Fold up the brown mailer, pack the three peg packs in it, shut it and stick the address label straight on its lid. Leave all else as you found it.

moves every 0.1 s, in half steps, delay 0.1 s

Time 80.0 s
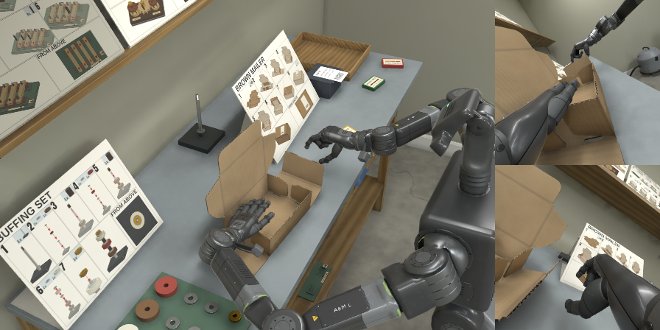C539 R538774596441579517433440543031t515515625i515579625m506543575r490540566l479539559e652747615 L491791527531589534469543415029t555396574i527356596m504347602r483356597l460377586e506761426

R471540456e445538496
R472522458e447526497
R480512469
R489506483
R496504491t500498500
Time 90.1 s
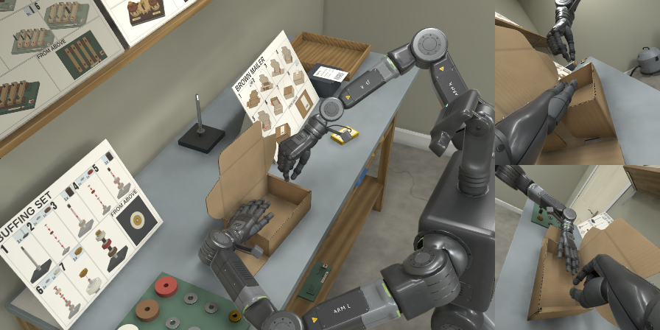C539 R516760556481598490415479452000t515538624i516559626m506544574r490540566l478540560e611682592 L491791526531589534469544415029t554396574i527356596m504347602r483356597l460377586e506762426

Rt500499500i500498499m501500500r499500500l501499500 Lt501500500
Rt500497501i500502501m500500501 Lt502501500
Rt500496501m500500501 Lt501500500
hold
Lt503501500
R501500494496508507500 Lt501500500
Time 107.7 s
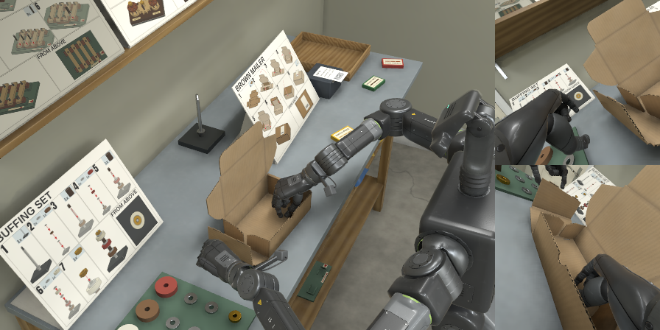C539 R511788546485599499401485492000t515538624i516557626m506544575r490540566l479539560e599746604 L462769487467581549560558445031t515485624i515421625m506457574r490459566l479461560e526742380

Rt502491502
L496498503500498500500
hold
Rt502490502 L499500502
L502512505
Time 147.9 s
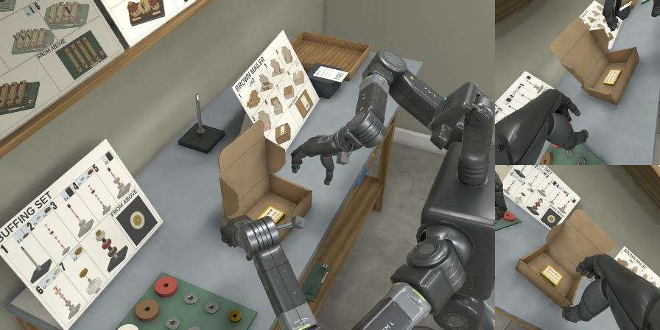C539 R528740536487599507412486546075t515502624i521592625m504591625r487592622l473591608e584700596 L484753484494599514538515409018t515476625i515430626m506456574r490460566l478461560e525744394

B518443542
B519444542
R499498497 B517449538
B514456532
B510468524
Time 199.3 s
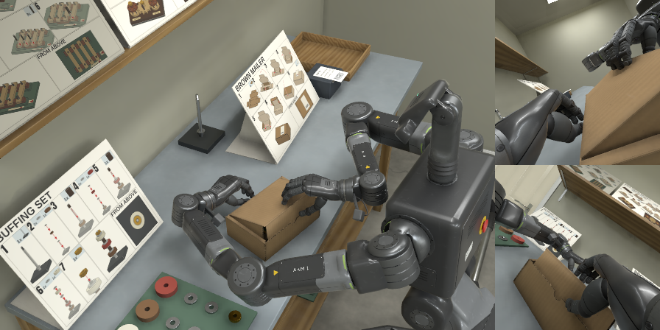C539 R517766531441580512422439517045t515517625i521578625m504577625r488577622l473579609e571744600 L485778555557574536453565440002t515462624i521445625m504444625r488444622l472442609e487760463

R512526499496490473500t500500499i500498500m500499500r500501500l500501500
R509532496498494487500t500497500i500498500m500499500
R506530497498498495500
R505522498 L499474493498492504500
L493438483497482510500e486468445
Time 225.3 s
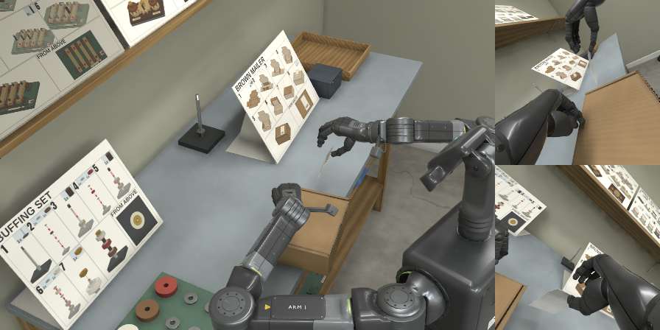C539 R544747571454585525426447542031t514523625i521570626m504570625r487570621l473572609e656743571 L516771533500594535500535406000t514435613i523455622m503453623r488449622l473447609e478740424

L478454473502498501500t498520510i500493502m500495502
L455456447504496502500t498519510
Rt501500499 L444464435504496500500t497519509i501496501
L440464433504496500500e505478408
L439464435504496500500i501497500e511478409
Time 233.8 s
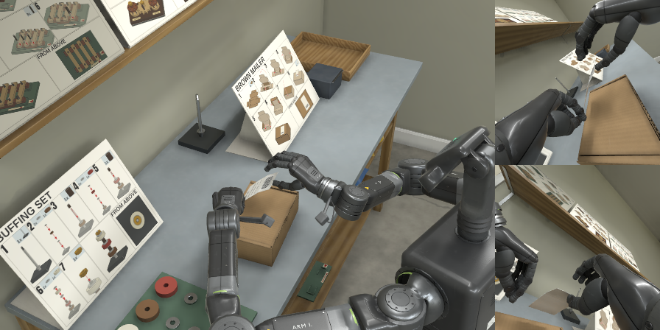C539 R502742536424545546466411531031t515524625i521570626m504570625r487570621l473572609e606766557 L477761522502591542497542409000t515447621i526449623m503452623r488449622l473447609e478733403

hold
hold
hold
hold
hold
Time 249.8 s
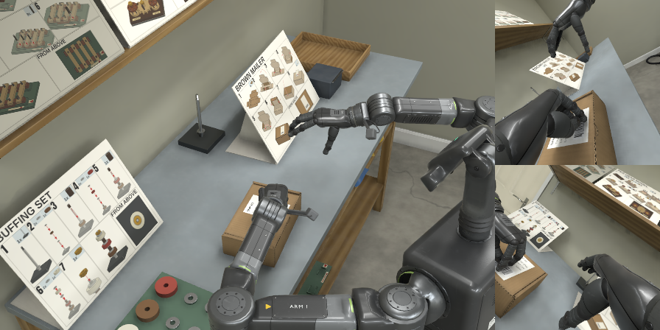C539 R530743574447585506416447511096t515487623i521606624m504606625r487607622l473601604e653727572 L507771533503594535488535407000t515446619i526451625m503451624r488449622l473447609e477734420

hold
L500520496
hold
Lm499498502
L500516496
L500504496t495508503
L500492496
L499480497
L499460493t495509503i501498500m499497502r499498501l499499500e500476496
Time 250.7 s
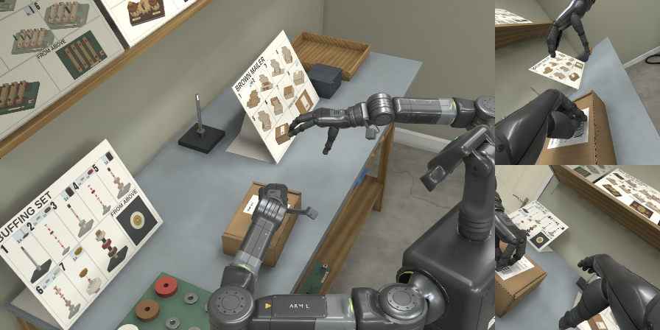C539 R530744574447585506416447511096t515487623i521606624m504606625r487607622l473601604e653727572 L507771533504594534489534407000t514447619i527450626m503452624r488449622l473447609e477734420

L499436481t494526507i501482504m498482506r498484504l496485502e500464482
L495424461502496501500t492552506i503461503m498457506r498464504l496468501
R501498498 L488436437503484499500t493559500i500450498m499448501r499456500l500457495
L477454418504472500500t502541495i498464495m502466497r501464497
L471466408506466501500t505520496i497478495m503485496r502480496l503485494
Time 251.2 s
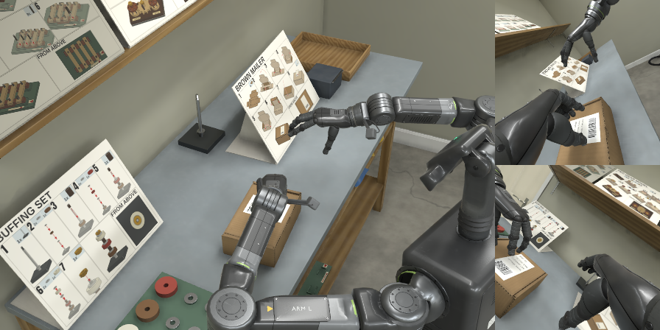C539 R530743574447585506416447511096t515487623i521606624m504606625r487607622l473601604e653727572 L505757526502594535493535407064t507494626i529416629m500413631r485415626l468415611e477727412

L472470406506464501500i496490497m502492497r502490497l502492496
L473474409504464500500t503501500i496494498l501493496
L473476414504466500500l500495497
L476478424504470502500t502500500m501499499
L482482439502476501500i499500500
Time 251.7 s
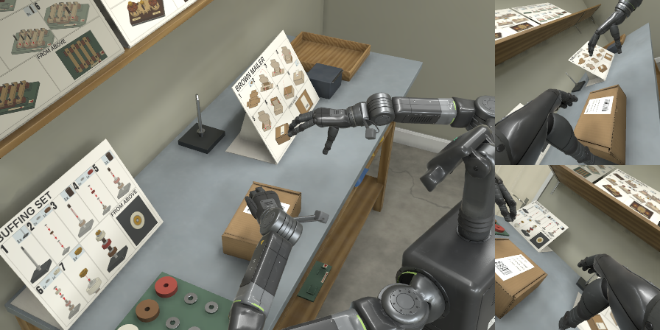C539 R530743574447585506416447511096t515487623i521606624m504606625r487607622l473601604e653727572 L497749502490592539523540411096t513513622i523394624m503394626r488393621l472398603e483728388

L487488455502482501500t501500500
L490492468502488501500
L495494484500494500500
L501496494t501500500i499500500
hold
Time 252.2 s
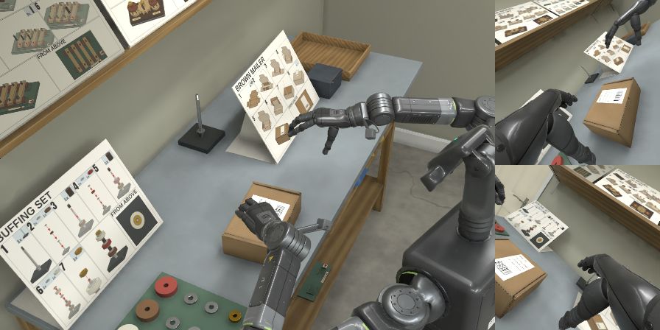C539 R530743574447585506416447511096t515487623i521606624m504606625r487607622l473601604e653727572 L493746491483591539535542417096t514513622i522394624m504393625r488393621l472398604e487728377

hold
hold
hold
hold
hold
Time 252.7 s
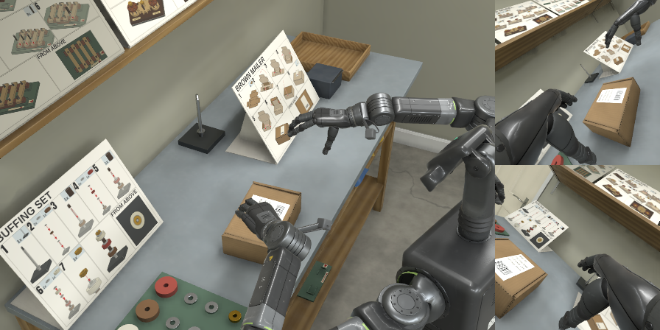C539 R530743574447585506416447511096t515487623i521606624m504606625r487607622l473601604e653727572 L493746491484591539535542416096t515513623i521394624m504393625r488393621l472398603e487728378

hold
hold
hold
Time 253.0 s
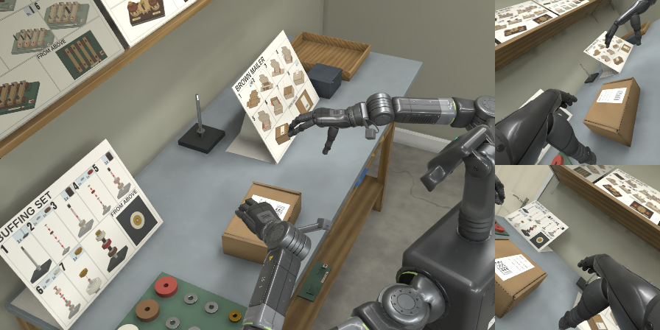C539 R530743574447585506416447511096t515487623i521606624m504606625r487607622l473601604e653727572 L493746491484591539535542416096t515513623i521394624m504393625r488393621l472398603e487728378

hold
hold
hold
hold
hold
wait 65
done
